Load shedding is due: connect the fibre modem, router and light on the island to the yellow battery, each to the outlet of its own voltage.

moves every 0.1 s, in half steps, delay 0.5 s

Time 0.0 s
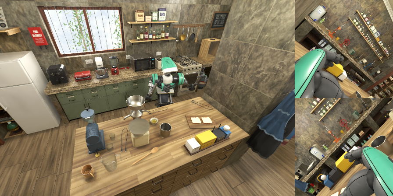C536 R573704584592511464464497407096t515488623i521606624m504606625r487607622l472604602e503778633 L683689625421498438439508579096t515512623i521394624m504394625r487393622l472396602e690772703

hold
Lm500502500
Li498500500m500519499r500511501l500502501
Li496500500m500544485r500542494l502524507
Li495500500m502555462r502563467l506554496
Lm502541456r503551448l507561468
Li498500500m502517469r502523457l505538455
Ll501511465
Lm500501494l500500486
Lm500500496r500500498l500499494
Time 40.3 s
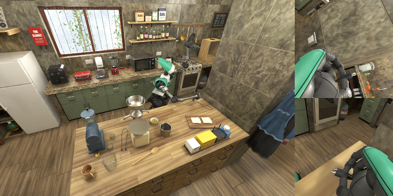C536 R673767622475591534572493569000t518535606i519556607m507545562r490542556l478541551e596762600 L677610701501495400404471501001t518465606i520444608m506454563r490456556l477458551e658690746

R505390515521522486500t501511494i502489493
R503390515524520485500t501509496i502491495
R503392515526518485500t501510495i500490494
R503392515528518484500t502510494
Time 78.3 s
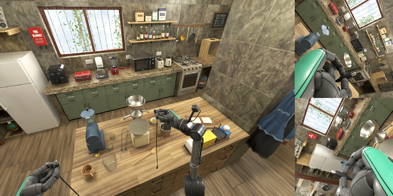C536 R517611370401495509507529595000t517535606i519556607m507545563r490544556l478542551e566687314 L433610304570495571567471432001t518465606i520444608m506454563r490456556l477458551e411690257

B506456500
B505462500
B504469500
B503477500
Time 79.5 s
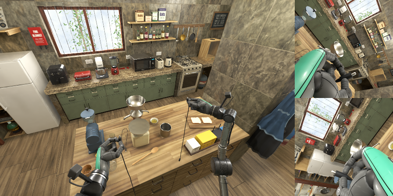C536 R555611390401495509507529595000t517535606i519556607m507545563r490544556l478542551e606687335 L471610324570495571567471432001t518465606i520444608m506454563r490456556l477458551e452690278

hold
hold
hold
hold
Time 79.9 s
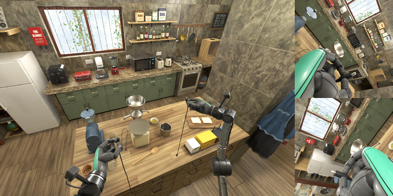C536 R555611390401495509507529595000t517535606i519556607m507545563r490544556l478542551e606687335 L471610324570495571567471432001t518465606i520444608m506454563r490456556l477458551e452690278

hold
hold
hold
hold
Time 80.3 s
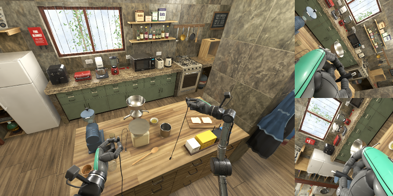C536 R555611389401496509507529595000t517535606i519556607m507545563r490544556l478542551e606687335 L471610323570495571567471432001t518465606i520444608m506454563r490456556l477458551e452690278

hold
hold
hold
hold
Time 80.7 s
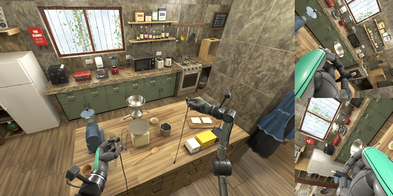C536 R555611390401496509507529595000t517535606i519556607m507545563r490544556l478542551e606687335 L471610323570495571567471432001t518465606i520444608m506454563r490456556l477458551e452690278

hold
hold
hold
hold
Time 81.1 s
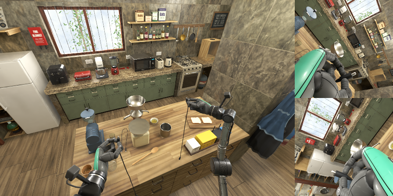C536 R555611389401496509507529595000t517535606i519556607m507545563r490544556l478542551e606687335 L471610323570495571567471432001t518465606i520444608m506454563r490456556l477458551e452690278

hold
hold
hold
hold
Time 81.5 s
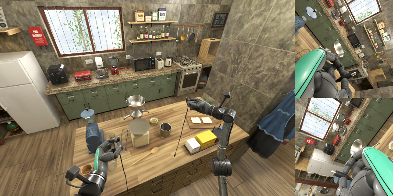C536 R555611389401496509507529595000t517535606i519556607m507545563r490544556l478542551e606687335 L471610323570495571567471432001t518465606i520444608m506454563r490456556l477458551e452690278

hold
hold
hold
Rt502509495i501492495
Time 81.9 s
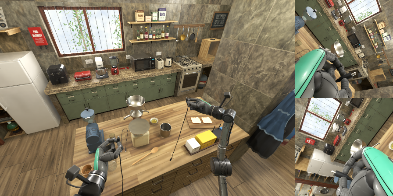C536 R555611389401496509507529595000t517535606i519556607m507545563r490544556l478542551e606687335 L471610323570495571567471432001t518465606i520444608m506454563r490456556l477458551e452690278

hold
hold
hold
hold
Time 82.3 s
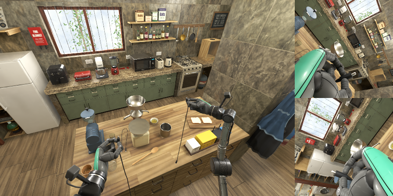C536 R555611389401496509507529595000t517535606i519556607m507545563r490544556l478542551e606687335 L471610323570495571567471432001t518465606i520444608m506454563r490456556l477458551e452690278

hold
Lt500492496i501509494
hold
hold
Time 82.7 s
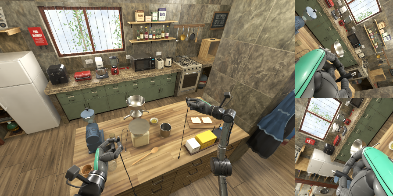C536 R555611389401496509507529595000t518535606i519556607m507545563r490544556l478542551e606687335 L471610323570495571567471432001t518465606i520444608m506454563r490456556l477458551e452690278

R498500510
R497502522502502500500
R495502534502506500500
R492504543502510502500
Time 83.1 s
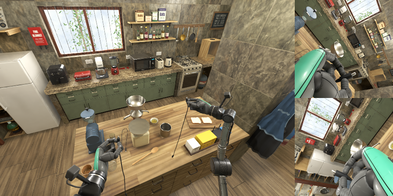C536 R555611389401496509507529595000t518535606i519556607m507545563r490544556l478542551e606687335 L471610323570495571567471432001t518465606i519444608m506454563r490456556l477458551e452690278

R492502547502512502500
R493504550502514502500
R493504548502516502500t502510495i502491495
R493506548502518502500t502512494i502489494
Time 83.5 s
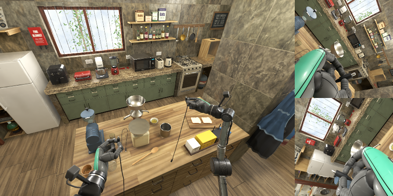C536 R554611395401495511510528595000t518535606i519556607m507545563r490544556l478542551e605686335 L471610323570495571567471432001t518465606i519444608m506454563r490456556l477458551e452690278

R493508548502518502500t502514492i503487492
R493510548502516502500t502516491i502485490
R493514548500516502500t502518489i501483488
R493520548499518504500t503516491i503485490
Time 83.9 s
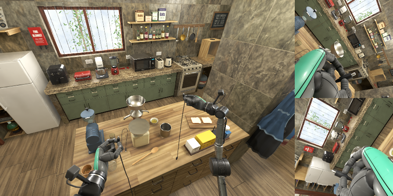C536 R553612404402494520517528595000t518535606i519556607m507545563r490544556l478542551e603685334 L471610323570495571567471432001t518465606i519444608m506454563r490456556l477458551e452690278

R493536548497520503500t502515492i503486491
R498552547495522503500t502513493i502488492
R512572529493526505500t501508496i502492495m500501499r500500499
R527584506491526504500e545592545
